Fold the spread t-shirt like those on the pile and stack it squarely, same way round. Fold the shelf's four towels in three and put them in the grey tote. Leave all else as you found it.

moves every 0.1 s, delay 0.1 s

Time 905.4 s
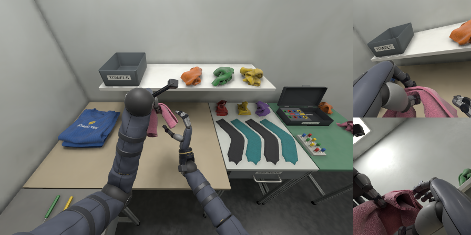C543 R497607358429466562566437541069t515505625i521589625m504589625r487590622l473591609e553637252 L482591362524590536545523414004t513469626i520450625m509448626r488455621l473452609e454620287 E500543

hold
Rt500499500i500499500m500499500l500499500
Rt500503500i500495500m500495500r500495500l500495501
Rl500496500
Ri500495500m500495500r500495500
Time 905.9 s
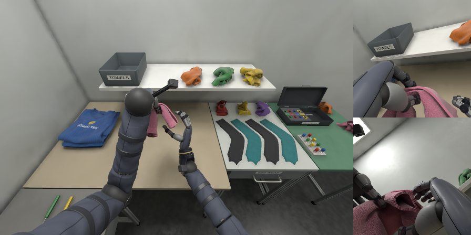C543 R497607358429466562566437541066t515506625i521587625m504586626r487588622l473585610e553637252 L482591362524590536545523414004t513469626i520450625m509448626r488455621l473452609e454620288 E500543

Rt500503500i500495500m500495500r500495500l499502499
Rt500503500i500495500m500495500r500495500l499503498
Rt500503500i500495500m500495500r500495500l499506498
Rt500504500i500495500m500495500r500495500l499508498
Ri500495500m500495500r500495500
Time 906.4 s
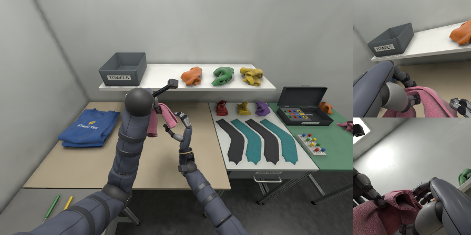C543 R497607358429466562566437541055t515510625i521580625m504580626r487581622l474583611e553637252 L482591362524590536545523414004t513469626i520450625m509448626r488455621l473452609e454620288 E500543

Rt500504500i500495500m499495500r500495500
Rt500504500i500495500m499495500r500495500
Rt500504500i500495500m500495500r500495500
Rt500505500i500495500m500494500r500495500
Rt500505500i500495500m500494500r500495500
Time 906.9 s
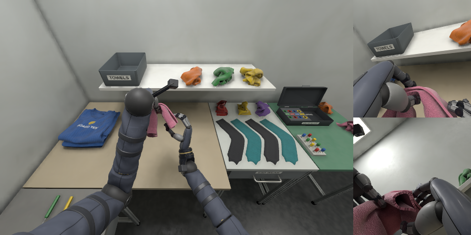C543 R497607358429466562566437541041t515516625i521572625m504571626r487573622l472590609e553637252 L482591362524590536545523414004t513469626i520450625m509448626r488455621l473452609e454620288 E500543

Rt500505500i500495500m500494500r500495500
Rt500505500i500495500m500494500r500495500
Rt500505500i500495500m500494500r500494500
Rt500505500i500495500m500494500r500494500
Rt500505500i500495500m500494500r500494500
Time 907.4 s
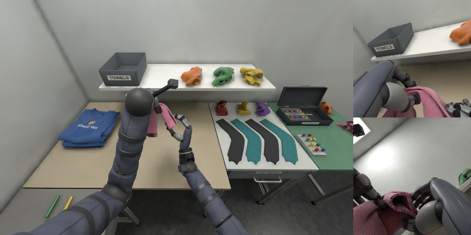C543 R497607358429466562566437541025t515523625i521564625m504562626r488565622l472590609e553637252 L482591362524590536545523414004t513469626i520450625m509448626r488455621l473452609e454620288 E500543

Rt500506500i500495500m500494500r500494500
Rt500506500i500495500m500494500r500494500
Rt500506500i500494500m500494500r500494500
Rt500505500i500494500m500494500r500494500
Rt500506499i500494499m500494499r500494500
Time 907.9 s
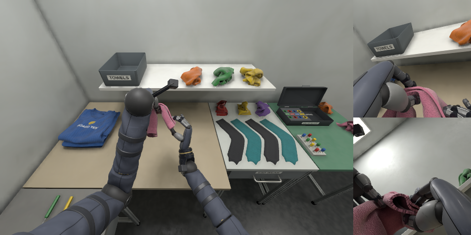C543 R497607358429466562566437541010t515531625i521557626m504554626r488556622l472590609e553637252 L482591362524590536545523414004t513469626i520450625m509448626r488455621l473452609e454620288 E500543

Rt500507499i500493499m500493499r500494500
Rt500508499i500493499r500494499
Rt500503499
Rt501505499i500496499m501496498
Rt502520494i499490496m501493496r500499500
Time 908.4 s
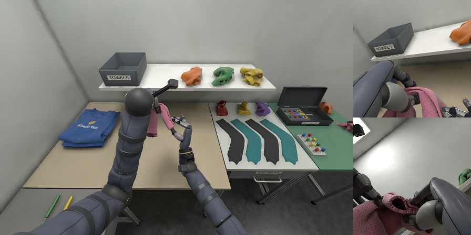C543 R497607358429466562566437541006t514529626i521552626m503550627r488548621l472590609e553637252 L482591362524590536545523414004t513469626i520450625m509448626r488455621l473452609e454620288 E500543

Rt504534487i498485493m501490494l500499500
Rt505542481i498481491m501488493
Ri498482491l500498500
Rl500498501
Rl500497501
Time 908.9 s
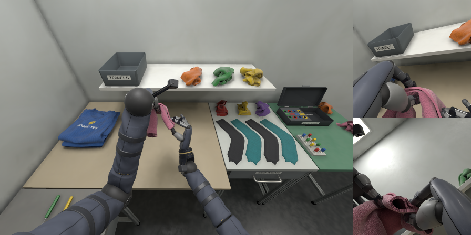C543 R497607358429466562566437541003t515532625i520550626m507550627r488547621l472588609e553637252 L482591362524590536545523414004t513469626i520450625m509448626r488455621l473452609e454620288 E500543

hold
Rl501500500
Rl500501500
hold
Rl500501500
Lt506458481
Lt505464485i499514493m496510495r500498500l499497501
Lt503484494i500496500m495495500r499489501l498490501
Lt502505498i500481501m497483500r499477503l498477501
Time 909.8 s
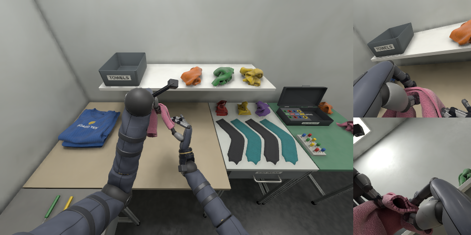C543 R497607358429466562566437541003t515533625i521551626m508550627r488547621l472588610e553637252 L482591362524590536545523414005t513469626i521449625m507447626r488454621l472450610e454620288 E500543

Lt502513499i500480500m499481499r499477501l500476500
Lt503517499i500482499m500483498r501482500l501484499
Lt502513500i500488499l502493499
Lt501504500i500495500m499496500r500494499l501496499
Li500499500
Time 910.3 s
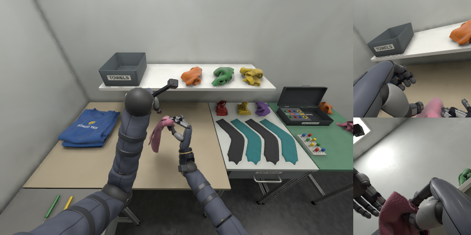C543 R497607358429466562566437541003t515533625i521550626m508551627r488547621l472588610e553637252 L482591362524590536545523413042t516482624i521425625m504425625r488428622l472426610e454620288 E500543

Lt499498500i500501500
Li500501500m500501500
hold
hold
hold
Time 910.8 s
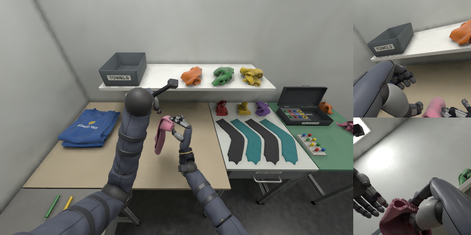C543 R497607358429466562566437541003t515533625i521550626m508551627r488547621l472588610e553637252 L482591362524590536545523413041t515481624i521425625m504425625r487425621l473423609e454620288 E500543

R503499500 L496493497501498501500
R506498500 L491486494503497501500e488495508
R510496500499500499500 L486482491505495502500e481494510
R512494499498500496500 L481482491505493503500e484495508
R512492499497500491500 L480488494504494502500e488498503
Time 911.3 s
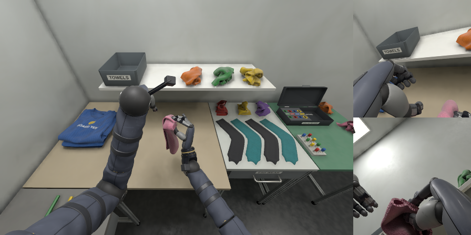C543 R500606358429468562565437542003t515533625i521550626m508551627r488547621l472588610e554638251 L477585360520589542549528418040t515481624i521426625m504425625r487425621l473423609e450618290 E500543

R512491500495500486500 L481495497503495501500
R512491500494501483500 L481500499502496501500
R511490500493501482500 L481501500502496502500
R510489501493501483500 L481501500502496502500
R510490501494501483500 L482500499502496501500
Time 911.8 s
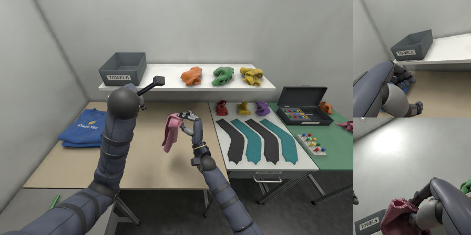C543 R506602358424495565547426549003t515533625i521550625m508550627r488547621l472588610e564638247 L466583359513587548555534424040t515481624i521426625m504425625r487425621l473423609e444619290 E500543

R510490501494501483500 L482500499502496501500
R509490502493500483500 L483501499502496501500
R508490502493500483500 L484501500502496502500
R507490502493501482500 L485501500502496502500
R507490503494501482500 L485501499502496501500
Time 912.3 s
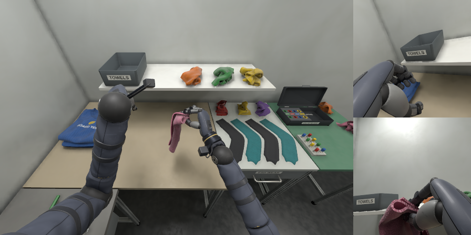C543 R511598359428527564523422559003t516532625i521550625m508550627r488547621l472588610e572637249 L457583359507585552560538429040t515481624i521426625m504425625r487425621l473423609e438620288 E500543

R506490504494500483500 L486501499502496501500
R505490504493500483500 L488501500502496501500
R505490504493501483500 L489502500502496502500
R505490504493501483500 L489503500502496502500
R503490504493501483500 L490503499502497501500
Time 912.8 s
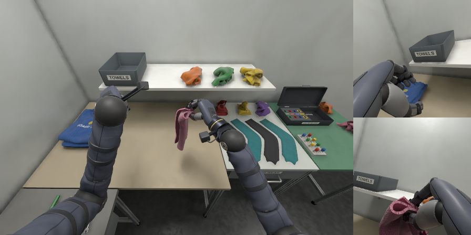C543 R515594361443556560499427568003t516532625i521549625m508550627r488547621l472588610e579632260 L449584359501583556564542436040t515481624i521426625m504425625r487425621l473423609e434622285 E500543

R502490504493500482500 L491502499502497501500
R502491505493500482500 L493503500502496501500
R502490506493501483500 L495504500502496502500
R501491506493501483500 L496504500502496502500
R499491505494500484500 L496503500502496501500
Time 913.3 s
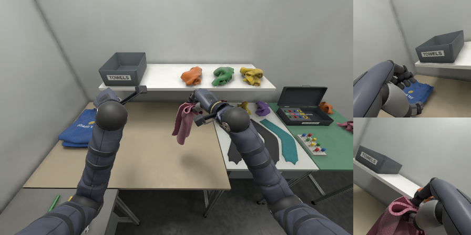C543 R517589364466579551478440577003t516532625i521549625m508550626r488547621l472588610e583622278 L445585359495581559567546442040t515481624i521426625m504425625r487425621l473423609e432624282 E500543

R499492504495500486500 L497503499502497501500
R499494503496500490500 L499503499501498501500
R499496502497500493500
R500497501 L501501500500499500500
hold
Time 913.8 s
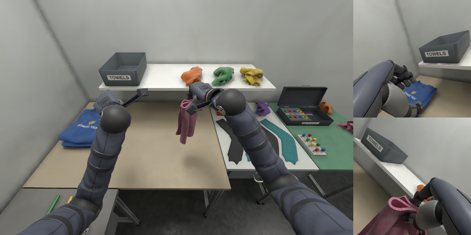C543 R517587365482587545468451581003t516532625i521549625m508550626r488547621l472588610e582612291 L444587359492579560568548445040t515481624i521426625m504425625r487425621l473423609e431625281 E500543

hold
hold
hold
hold
hold
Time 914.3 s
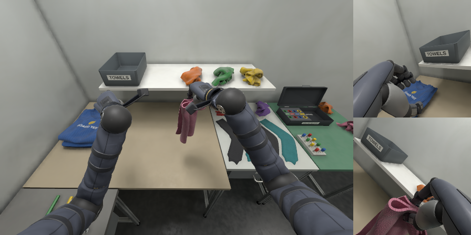C543 R517586365482588545468452581003t516532625i521549625m508550626r488547621l472588610e582611291 L444587359491579560569548446040t515481624i521426625m504425625r487425621l473423609e432625281 E500543

hold
hold
hold
hold
hold
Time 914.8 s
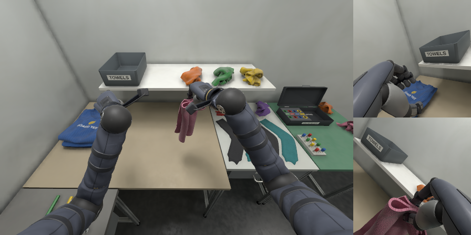C543 R517587365482588545468452581003t516532625i521549625m508550626r488547621l472588610e582611291 L444587359492579560569548446040t515481624i521426625m504425625r487425621l473423609e431625281 E500543

hold
hold
hold
hold
hold
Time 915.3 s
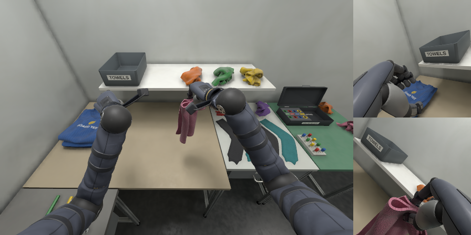C543 R517587365482588545468452581003t516532625i521549625m508550626r488547621l472588610e582611291 L444587359492579560569548446040t515481624i521426625m504425625r487425621l473423609e431625281 E500543

hold
hold
hold
hold
hold
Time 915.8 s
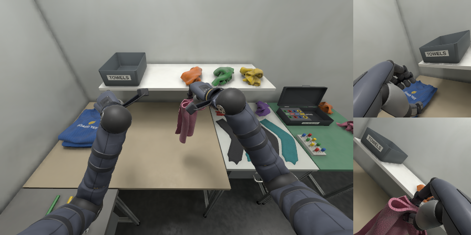C543 R517587365482588545468452581003t516532625i521549625m508550626r488547621l472588610e582611291 L444587359492579560569548446040t515481624i521426625m504425625r487425621l473423609e431625281 E500543

hold
hold
hold
hold
hold
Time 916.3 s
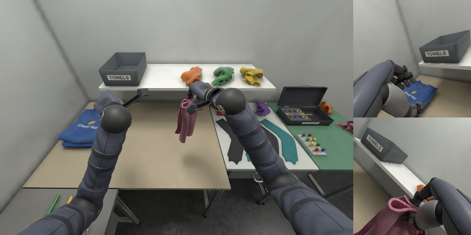C543 R517587365482588545468452581003t516532625i521549625m508550626r488547621l472588610e582611291 L444587359492579560569548446040t515481624i521426625m504425625r487425621l473423609e431625281 E500543

hold
hold
hold
hold
hold
